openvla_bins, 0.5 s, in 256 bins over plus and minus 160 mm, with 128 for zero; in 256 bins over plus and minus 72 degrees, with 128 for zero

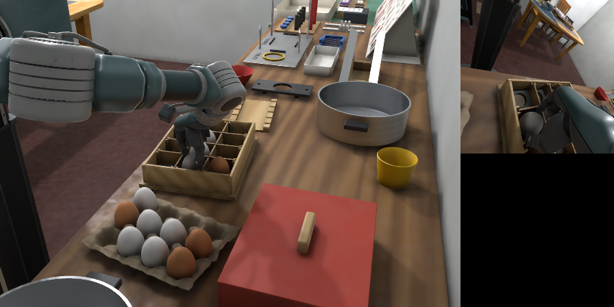R -81 13 988, 3 86 52, -57 -41 72, 20, tips 15 23 124, 14 71 125, 7 45 62, -10 42 56, -22 41 51. Base. Camera 566, 0 -86 -50

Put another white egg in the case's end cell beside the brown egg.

128 128 128 128 128 128 61 126 109 134 125 148 133 128 128 128 128 128 128 128 128 128 128 128 128
